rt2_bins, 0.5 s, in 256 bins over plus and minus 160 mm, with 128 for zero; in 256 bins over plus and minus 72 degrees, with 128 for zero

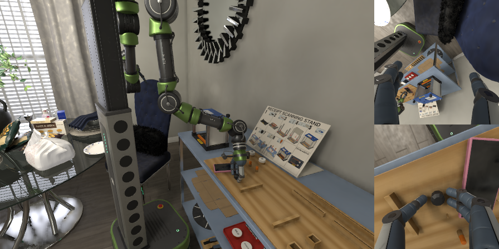R 317 -460 31, 3 6 -100, 49 87 7, 37, tips 0 -27 146, 12 27 146, -12 27 147. L 242 562 392, 16 -29 -94, 88 48 0, 126, tips 0 75 145, 12 -74 147, -12 -74 147. Base. Camera -306 -955 582, 52 78 -34, 83 -56 -2

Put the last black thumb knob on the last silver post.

0 128 128 128 128 128 128 219 128 136 128 128 122 128 128 122 128 128 128 128 128 128 128 0 128 128 128 128 128 128 128 128 128 128 128 128
